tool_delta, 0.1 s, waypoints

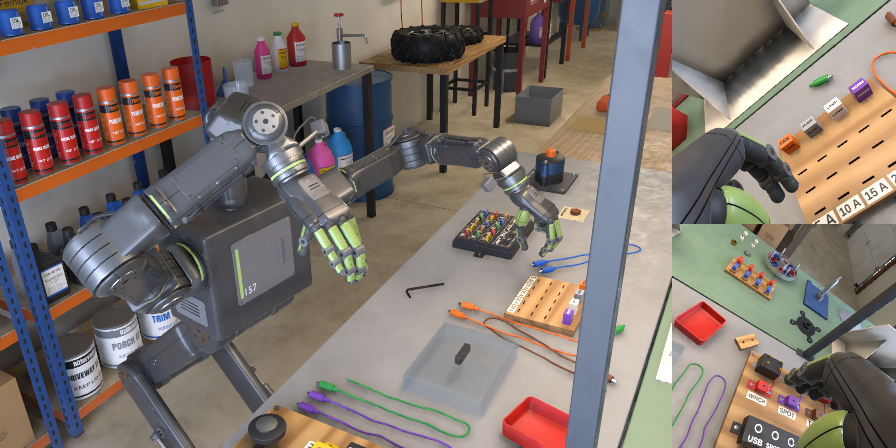R -34 491 894, 0 100 0, 76 0 -65, 96, tips 15 -12 123, 21 106 124, 4 106 125, -13 107 122, -28 104 102. L 402 716 1312, -1 100 2, -84 -2 53, 26, tips 15 -26 124, 24 -67 125, 6 -66 125, -10 -40 66, -21 -39 59. Base. Camera 1676, -2 44 90, 100 5 0

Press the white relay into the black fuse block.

R500500500500500500500t500500500 L530461499494501499499t500499500i500500500m500500500r500500500l500499500 B500500500
